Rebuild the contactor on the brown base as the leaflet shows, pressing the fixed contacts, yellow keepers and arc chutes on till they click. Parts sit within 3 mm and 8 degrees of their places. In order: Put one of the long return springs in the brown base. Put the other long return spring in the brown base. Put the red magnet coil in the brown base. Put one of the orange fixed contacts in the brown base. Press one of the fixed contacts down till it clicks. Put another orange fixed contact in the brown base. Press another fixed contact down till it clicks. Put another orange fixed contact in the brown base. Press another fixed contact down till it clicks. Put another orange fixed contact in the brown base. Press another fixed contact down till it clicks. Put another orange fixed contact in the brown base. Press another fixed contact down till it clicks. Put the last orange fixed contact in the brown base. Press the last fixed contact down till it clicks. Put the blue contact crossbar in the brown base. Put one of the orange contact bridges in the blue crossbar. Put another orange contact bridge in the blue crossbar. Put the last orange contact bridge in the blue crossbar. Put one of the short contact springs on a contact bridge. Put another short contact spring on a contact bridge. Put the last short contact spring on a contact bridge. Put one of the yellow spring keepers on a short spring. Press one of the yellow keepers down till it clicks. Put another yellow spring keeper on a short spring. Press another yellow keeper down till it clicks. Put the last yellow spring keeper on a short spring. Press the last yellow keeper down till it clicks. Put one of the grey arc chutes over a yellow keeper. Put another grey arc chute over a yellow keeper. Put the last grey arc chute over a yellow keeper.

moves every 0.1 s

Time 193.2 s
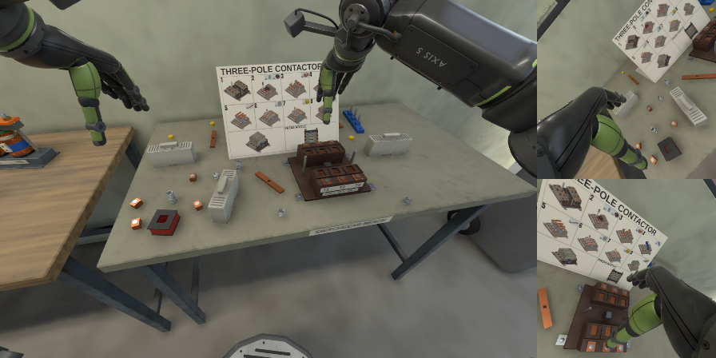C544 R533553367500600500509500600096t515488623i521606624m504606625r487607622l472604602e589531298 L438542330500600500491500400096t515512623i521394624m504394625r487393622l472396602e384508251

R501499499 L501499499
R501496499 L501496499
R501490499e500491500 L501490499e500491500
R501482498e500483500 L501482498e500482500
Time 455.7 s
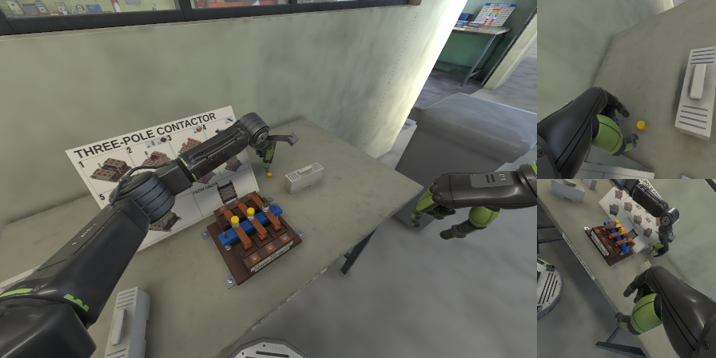C544 R576581302500600500414500551018t515524624i515570625m506544574r490540566l479539560e635551229 L501618390499600499476499403019t515477624i515429625m506456574r490460566l479461559e439577315

L500506506
hold
hold
hold
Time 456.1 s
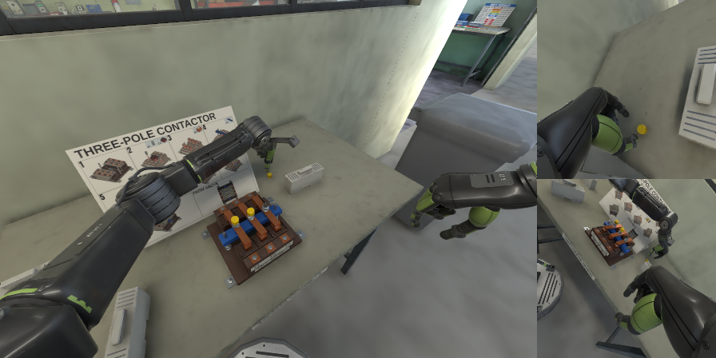C544 R576581302500600500414500551018t515524624i515570625m506544574r490540566l479539560e635551229 L502619392499600500478500403019t515477624i515429625m506456574r490460566l479461559e441577315

L499509499
L499518499t500496499i500504499m500500499r500500499l500500499
L498520498t500498500i500503500m500500501r499500500l501500500
L498518499t500497500i500503500m500500499r500500499
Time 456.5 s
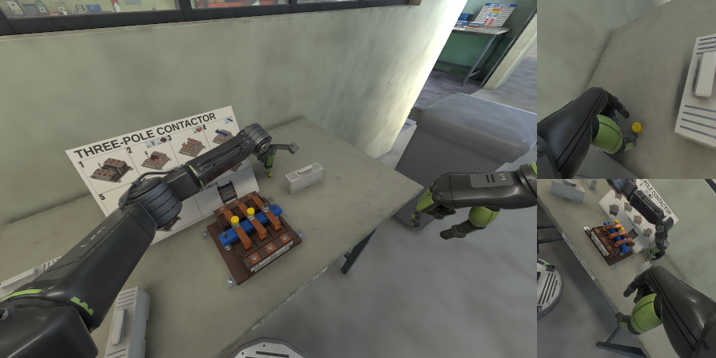C544 R576581302500600500414500551018t515524624i515570625m506544574r490540566l479539560e635551229 L502626392499600500477500403016t515475624i515431625m506457574r490460566l479461559e441580314

L498514499t500495499i500505499m500500497r500500497l500500498
L499510499t500499500i500501500m499500500r501500500l500501500
L499504499t500502501i500498501m500500502r500500501l500500501
hold
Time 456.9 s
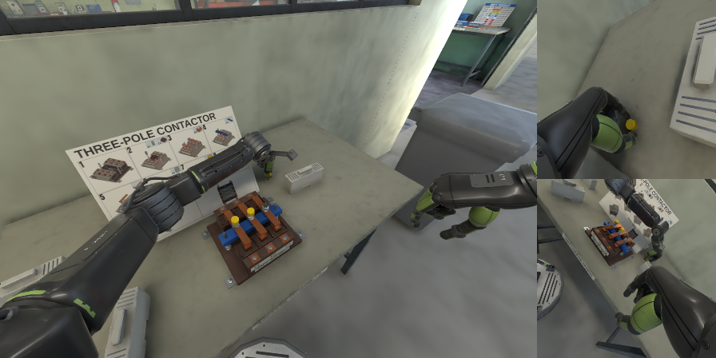C544 R576581302500600500414500551018t515524624i515570625m506544574r490540566l479539560e635551229 L501631392499600500477500403014t515473624i516433625m506457573r491460565l479461559e442582314

Lt500502500
L499499499500499500500i499499500
hold
hold
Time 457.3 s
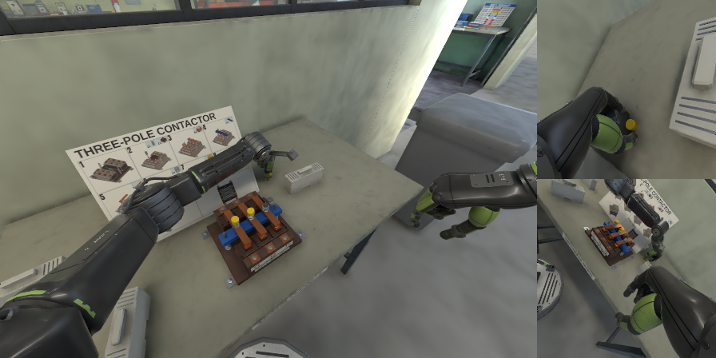C544 R576581302500600500414500551018t515524624i515570625m506544574r490540566l479539560e635551229 L501631392499600501478500402016t515475624i515431625m507457574r490460566l479461560e442582314

Lt500495500i500505500
hold
Li500506500
Lt500496500i500506500
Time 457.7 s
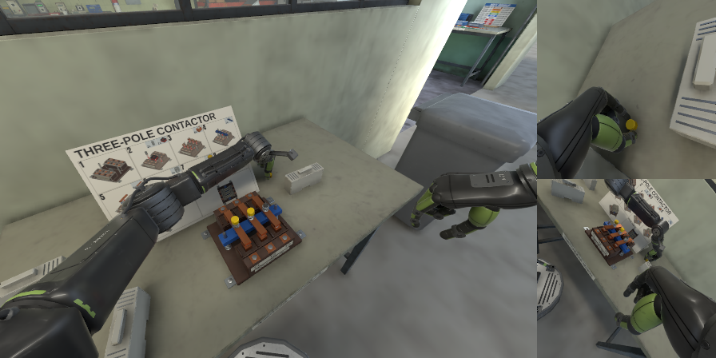C544 R576581302500600500414500551018t515524624i515570625m506544574r490540566l479539560e635551229 L501630392499600501478500402009t515470624i515436626m507457574r490460566l479461560e442582314

Li501506500
Lt500496500i501507499
Lt500498500i501505499
L499500499t501494498i501507497m500500497r500500498l500500498
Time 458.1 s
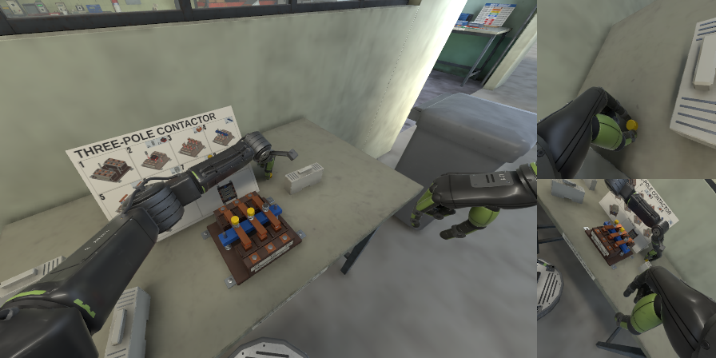C544 R576581302500600500414500551018t515524624i515570625m506544574r490540566l479539560e635551229 L501630392499600501478500402006t515469625i516440626m507457574r490460566l479461560e442582314

Lt501493498r500500497
Lt501491498i501508498m500500497r500500497l501500497
Lt500492498m500500497r500500497
Lm500500497r500500497l501499498
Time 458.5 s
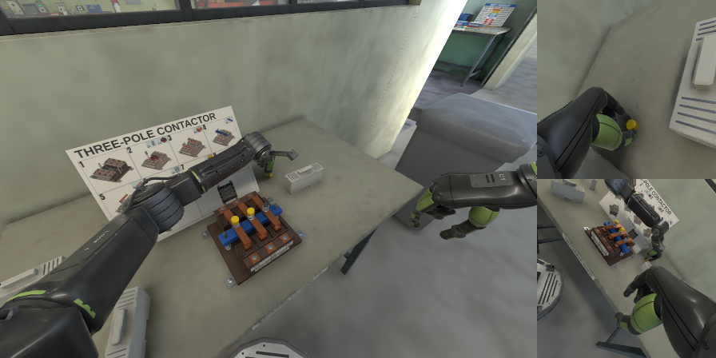C544 R576581302500600500414500551018t515524624i515570625m506544574r490540566l479539560e635551229 L501631392499600501478500402005t515469624i516440626m507456570r490460562l479461556e442582314

Lm500500497r500500497l500500498
L499498498
L501488493500502500500t501493498m500500497r500499498l500499498e494494502
L503476486500504500500
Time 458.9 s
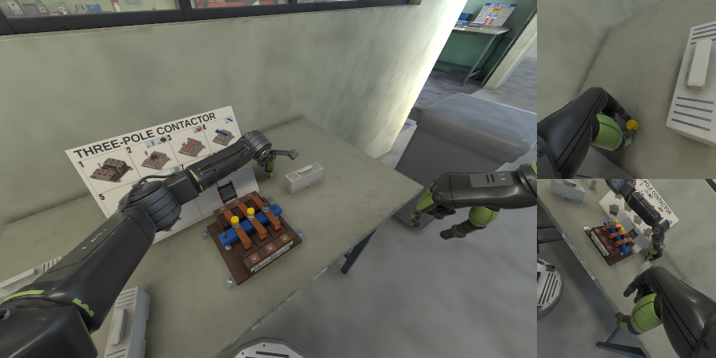C544 R576581302500600500414500551018t515524624i515570625m506544574r490540566l479539560e635551229 L502627390498600501476500403005t515469624i516440626m507456567r490459559l479460554e440581314

L506466474500508500500
L509462463500511500500
L510460459500512500500
L510461457499513500500
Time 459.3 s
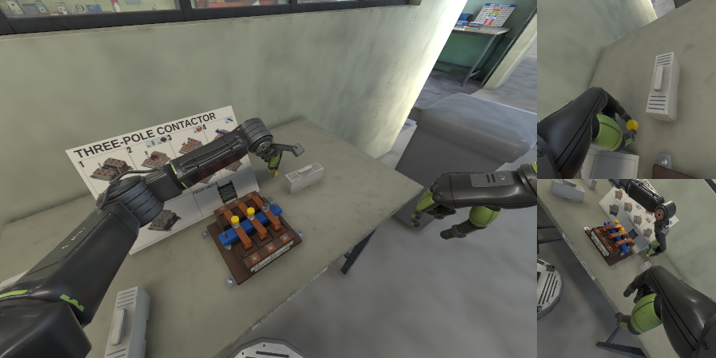C544 R576581302500600500414500551018t515524624i515570625m506544574r490540566l479539560e635551229 L506611375499600502461501408005t515469624i516440626m507456566r491459559l479459553e432578314

L505464454499513500500e483488500
L499469451499513500500e479489498
L491477448499513500500
L485483448499513500500
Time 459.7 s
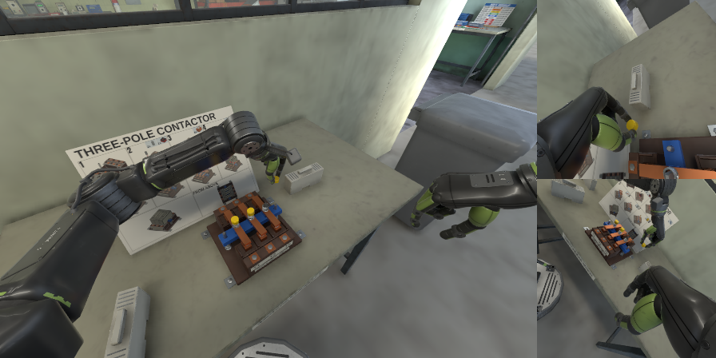C544 R576581302500600500414500551018t515524624i515570625m506544574r490540566l479539560e635551229 L505600353499600502444501417005t515469624i516440626m507456566r490459559l479459553e422575313

L481489449499512500500
L482493455499511500500
L487501469498508500500
L493507483499504500500
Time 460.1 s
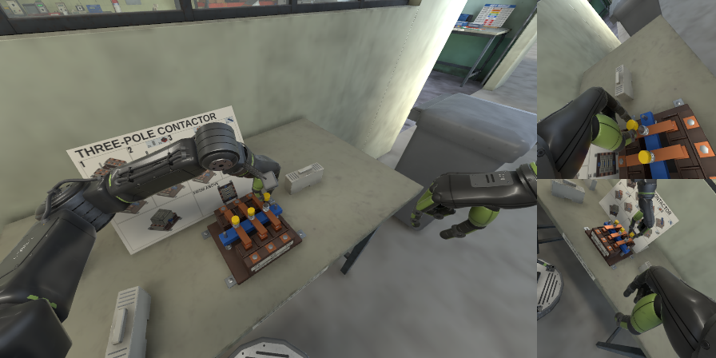C544 R576581302500600500414500551018t515524624i515570625m506544574r490540566l479539560e635551229 L499599337499600501433500426005t515469624i516440626m507456566r490459559l479459553e412576308

L496506493
L498502497499501500500
L499499499
hold
hold
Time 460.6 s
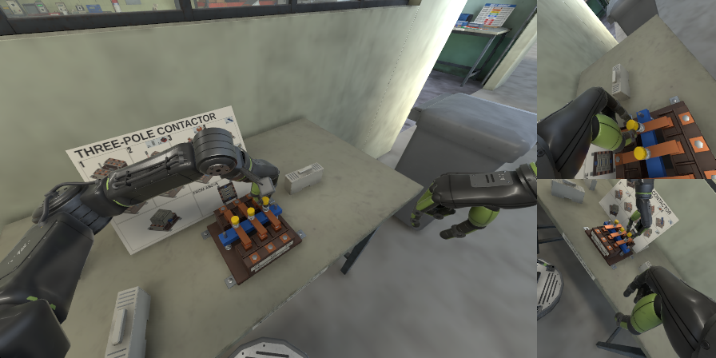C544 R576581302500600500414500551018t515524624i515570625m506544574r490540566l479539560e635551229 L499600335499600501432500427005t515469624i516440626m507456566r490459559l479459553e410577307

L499499500
L500499501500500499500
hold
L499501499
